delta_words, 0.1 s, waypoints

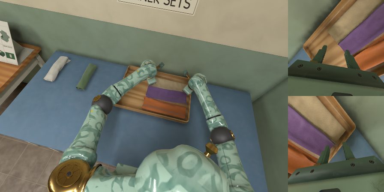R 335 774 552, 11 89 43, 70 -38 61, 41. L 76 737 594, 11 90 42, 37 36 -86, 58. Base. Camera 874, 4 85 53, 100 -5 0

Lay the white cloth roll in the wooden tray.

R left 2 up 8 near 3 tipaway 1 cw 8 tipleft 3 open 7 L left 2 near 1 tipnear 1 ccw 8 tipright 4 open 4 B500500500
